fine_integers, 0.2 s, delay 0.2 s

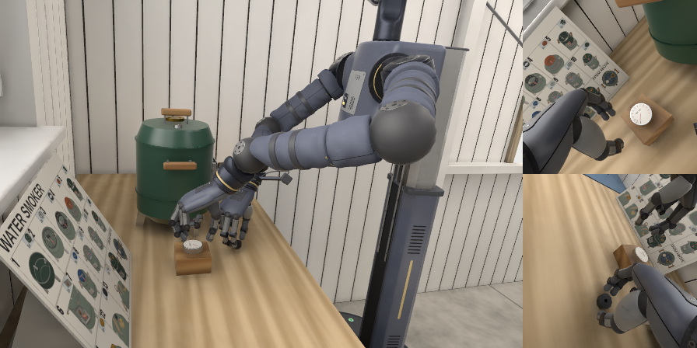R 419 138 775, 0 -1 -100, 57 82 -1, 34, tips 15 22 124, 24 71 125, 6 71 125, -10 40 66, -21 39 60. L 517 285 858, 0 -1 -100, -100 7 0, 40, tips 15 -19 125, 23 -74 125, 7 -74 125, -10 -40 66, -22 -40 59. Base. Camera 474 1062 1251, -11 -95 -30, -99 9 8
41912,13801,77538,-9395,-29973,106,3374,1516,2232,12435,2363,7101,12540,642,7110,12521,-955,3972,6644,-2111,3905,5955,51686,28534,85823,21347,-22974,122,3958,1516,-1911,12472,2337,-7373,12529,681,-7366,12536,-987,-3983,6564,-2158,-3954,5916,0,0,0

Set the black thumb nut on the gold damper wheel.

41927,13817,76622,-9391,-29989,75,2011,1521,2862,12441,2365,6278,12544,641,6286,12524,-960,3972,6655,-2055,3910,5954,51682,28526,85823,21346,-22975,122,3966,1521,-1914,12476,2319,-7428,12523,678,-7372,12532,-991,-3974,6560,-2175,-3973,5863,4,0,-2
